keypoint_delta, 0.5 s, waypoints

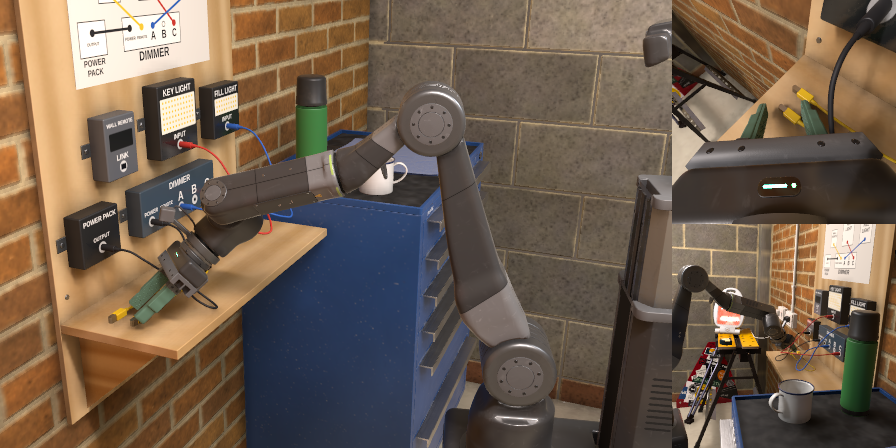R -324 561 1152, -71 64 -30, -39 0 92, 48. Base. Camera 589, 0 33 94, 100 -1 0

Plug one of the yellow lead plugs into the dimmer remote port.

R501512516 B500500500
